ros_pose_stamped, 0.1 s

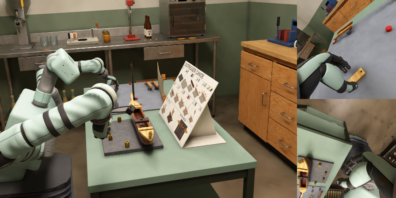R 403 -385 233, 31 93 -20, -43 -5 -90, 20, tips 13 23 105, 20 55 105, 5 56 105. L 498 582 42, 0 0 -100, -82 -58 0, 34, tips 13 -16 105, 20 -63 105, 5 -62 105. Base. Camera 357 -1330 626, 17 93 -32, 98 -20 -5
right_pose: {position: {x: 0.4033, y: -0.3845, z: 0.2327}, orientation: {x: -0.726, y: 0.273, z: 0.024, w: 0.631}}
right_gripper: {position: 0.0200}
right_thumb: {thumb_x: 0.0126, thumb_y: 0.0229, thumb_z: 0.1047}
right_index: {index_x: 0.0199, index_y: 0.0552, index_z: 0.1054}
right_middle: {middle_x: 0.0052, middle_y: 0.0558, middle_z: 0.1054}
left_pose: {position: {x: 0.4976, y: 0.5818, z: 0.0422}, orientation: {x: -0.889, y: 0.459, z: 0.000, w: 0.000}}
left_gripper: {position: 0.0338}
left_thumb: {thumb_x: 0.0126, thumb_y: -0.0161, thumb_z: 0.1046}
left_index: {index_x: 0.0200, index_y: -0.0628, index_z: 0.1054}
left_middle: {middle_x: 0.0049, middle_y: -0.0623, middle_z: 0.1052}
base: {forward: 0.0000, left: 0.0000, turn_left: 0.000}

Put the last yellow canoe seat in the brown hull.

right_pose: {position: {x: 0.4033, y: -0.3846, z: 0.2327}, orientation: {x: -0.725, y: 0.273, z: 0.024, w: 0.632}}
right_gripper: {position: 0.0201}
right_thumb: {thumb_x: 0.0127, thumb_y: 0.0229, thumb_z: 0.1048}
right_middle: {middle_x: 0.0052, middle_y: 0.0560, middle_z: 0.1055}
left_pose: {position: {x: 0.4977, y: 0.5811, z: 0.0289}, orientation: {x: -0.888, y: 0.459, z: -0.001, w: 0.000}}
left_gripper: {position: 0.0334}
left_thumb: {thumb_x: 0.0126, thumb_y: -0.0156, thumb_z: 0.1045}
left_index: {index_x: 0.0201, index_y: -0.0625, index_z: 0.1054}
base: {forward: 0.0000, left: -0.0002, turn_left: 0.000}
